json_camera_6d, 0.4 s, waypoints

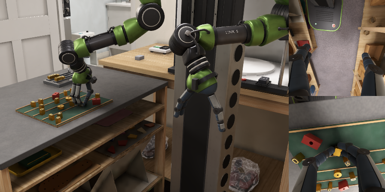R -262 27 1348, -4 95 31, -59 23 -77, 9, tips 0 -13 145, 12 10 145, -12 16 147. L 161 68 930, -1 93 36, 73 25 -63, 126, tips 0 75 145, 12 -74 147, -12 -74 147. Base. Camera 533, 0 -93 -36
{"right": {"position": [-0.262, 0.027, 1.348], "rotation": [0.807, 0.213, -0.551, -0.589, 0.229, -0.775], "gripper": 0.009, "thumb": [0.000, -0.013, 0.145], "index": [0.012, 0.010, 0.145], "middle": [-0.012, 0.016, 0.147]}, "left": {"position": [0.161, 0.068, 0.930], "rotation": [0.680, -0.258, 0.686, 0.733, 0.247, -0.634], "gripper": 0.126, "thumb": [0.000, 0.075, 0.145], "index": [0.012, -0.074, 0.147], "middle": [-0.012, -0.074, 0.147]}, "base": [0.000, 0.000, 0.000]}

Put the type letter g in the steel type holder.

{"right": {"position": [-0.262, -0.005, 1.335], "rotation": [0.769, 0.232, -0.596, -0.636, 0.185, -0.749], "gripper": 0.000, "thumb": [0.000, -0.010, 0.144], "index": [0.012, 0.010, 0.145], "middle": [-0.012, 0.011, 0.145]}, "left": {"position": [0.161, 0.067, 0.930], "rotation": [0.680, -0.258, 0.686, 0.733, 0.247, -0.634], "gripper": 0.126, "thumb": [0.000, 0.075, 0.145], "index": [0.012, -0.074, 0.147], "middle": [-0.012, -0.074, 0.147]}, "base": [0.000, 0.000, 0.000]}
